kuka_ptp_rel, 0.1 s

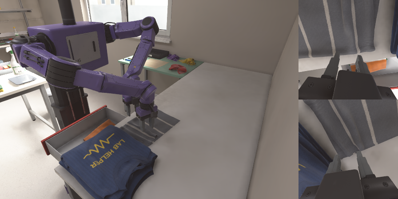R joints 88 16 65 79 -66 -76 -66, 519 -41 869, 0 0 -100, 49 87 0, 43. L joints 105 13 47 110 -73 -56 76, 379 40 863, 0 0 -100, -49 -87 0, 42. Torso joints 825. Base. Camera 843 -617 1416, -41 76 -50, 88 48 0

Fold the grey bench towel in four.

R: PTP_REL {A1 0.90, A2 0.24, A3 -1.05, A4 2.14, A5 -0.41, A6 1.03, A7 5.09}
L: PTP_REL {A1 0.34, A2 2.30, A3 -0.79, A4 1.03, A5 -0.72, A6 0.09, A7 -5.01}
